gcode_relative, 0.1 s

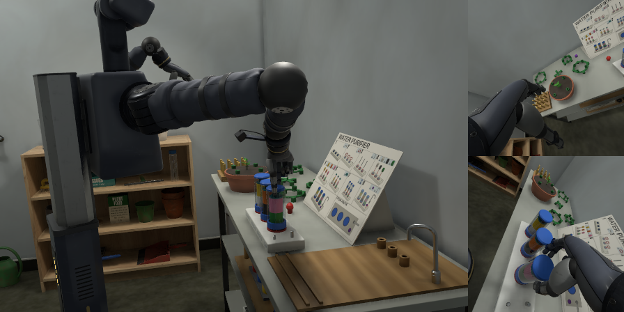R 434 -189 166, -1 0 -100, 64 77 -1, 59, tips 15 9 124, 24 83 125, 6 84 125, -10 41 64, -22 39 59. L 403 378 427, 0 0 -100, -98 18 0, 96, tips 15 12 123, 21 -106 124, 4 -106 125, -13 -107 122, -28 -104 102. Base. Camera -261 -1140 502, 50 85 -20, 86 -51 -5

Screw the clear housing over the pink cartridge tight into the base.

T1 G91 G1 X0.8 Y-0.3 Z-0.4 A0.1 B0.1 C6.3 S59.0
